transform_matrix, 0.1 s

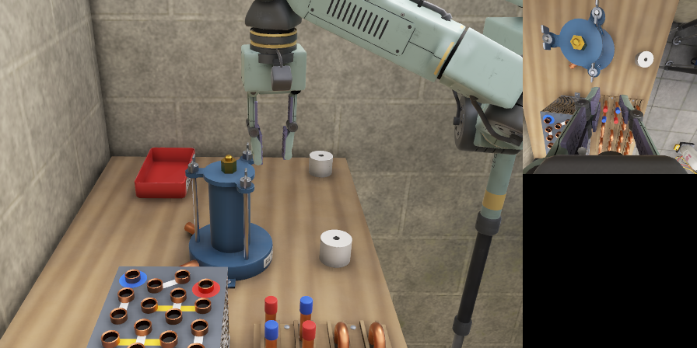R 645 181 250, 0 0 -100, -100 -7 0, 32. Base. Camera 701 900 568, -5 -89 -45, -100 5 0
matrix: 0.068 -0.998 -0.001 0.645 -0.998 -0.068 -0.002 0.181 0.002 0.001 -1.000 0.250; gripper: 0.032
base: 0.000 0.000 0.000

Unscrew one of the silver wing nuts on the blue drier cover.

matrix: 0.071 -0.998 0.000 0.645 -0.998 -0.071 -0.003 0.181 0.003 0.001 -1.000 0.250
base: 0.001 0.001 -0.003
